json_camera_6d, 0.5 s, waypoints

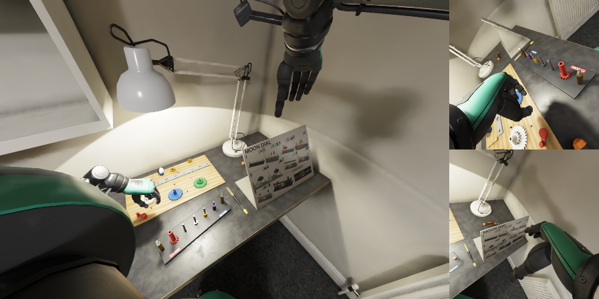R 149 -117 378, 2 78 62, 47 -55 69, 96, tips 15 -12 123, 21 106 124, 4 106 125, -13 107 122, -28 104 102. L -297 221 610, 4 79 61, -93 25 -26, 16, tips 15 -25 125, 15 -68 125, 6 -44 74, -10 -41 66, -21 -39 59. Base. Camera 671, -2 -78 -62
{"right": {"position": [0.149, -0.117, 0.378], "rotation": [-0.882, -0.279, 0.380, 0.471, -0.555, 0.686], "gripper": 0.096, "thumb": [0.015, -0.012, 0.123], "index": [0.021, 0.106, 0.124], "middle": [0.004, 0.106, 0.125], "ring": [-0.013, 0.107, 0.122], "little": [-0.028, 0.104, 0.102]}, "left": {"position": [-0.297, 0.221, 0.610], "rotation": [0.357, 0.562, -0.746, -0.933, 0.252, -0.257], "gripper": 0.016, "thumb": [0.015, -0.025, 0.125], "index": [0.015, -0.068, 0.125], "middle": [0.006, -0.044, 0.074], "ring": [-0.010, -0.041, 0.066], "little": [-0.021, -0.039, 0.059]}, "base": [0.000, 0.000, 0.000]}

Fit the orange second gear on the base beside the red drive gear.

{"right": {"position": [0.149, -0.117, 0.378], "rotation": [-0.882, -0.279, 0.380, 0.471, -0.554, 0.686], "gripper": 0.096, "thumb": [0.015, -0.012, 0.123], "index": [0.021, 0.106, 0.124], "middle": [0.004, 0.106, 0.125], "ring": [-0.013, 0.107, 0.122], "little": [-0.028, 0.104, 0.102]}, "left": {"position": [-0.418, 0.154, 0.701], "rotation": [0.811, 0.346, -0.472, -0.585, 0.506, -0.634], "gripper": 0.015, "thumb": [0.015, -0.025, 0.125], "index": [0.015, -0.067, 0.125], "middle": [0.006, -0.044, 0.073], "ring": [-0.010, -0.041, 0.066], "little": [-0.021, -0.039, 0.059]}, "base": [0.000, 0.000, 0.000]}
